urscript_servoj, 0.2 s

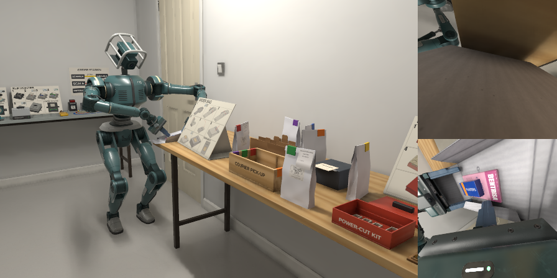R joints 81 23 -101 99 -89 32 -105, 429 96 28, 5 71 -70, -5 -70 -71, 0. L joints 84 57 -102 93 -58 58 -72, 468 200 16, -4 -58 -81, 100 -7 0, 83. Torso joints 279. Base. Camera 2108 -826 435, -78 58 -22, 60 80 0
servoj([1.4137, 0.4014, -1.7645, 1.7225, -1.5539, 0.5643, -1.8402]) # right
rq_move(255) # right
servoj([1.4733, 0.9891, -1.7824, 1.6150, -1.0206, 1.0052, -1.2634]) # left
rq_move(64) # left
set_torso([0.279])
set_base([0.000, 0.000, 0.0000])

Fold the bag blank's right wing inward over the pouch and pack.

servoj([1.4146, 0.4014, -1.7754, 1.7394, -1.5819, 0.5575, -1.8077]) # right
servoj([1.4660, 0.9818, -1.7922, 1.6113, -1.0350, 0.9993, -1.2654]) # left
set_base([0.000, 0.000, -0.0001])
